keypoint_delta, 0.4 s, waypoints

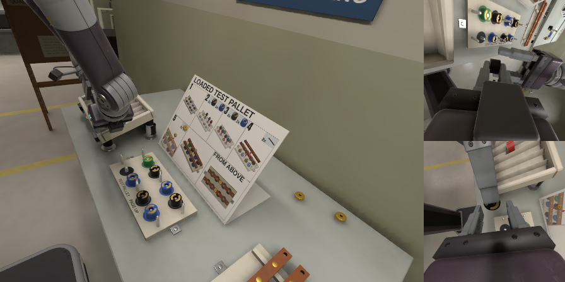R -263 350 531, -40 73 55, 80 0 60, 52. L -285 337 558, 43 70 -58, 43 -72 -54, 23. Base. Camera 514, 7 57 82, 99 -11 0

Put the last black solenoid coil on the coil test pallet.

R497503504500498501500498501 L504505495490515510510482485 B500500500
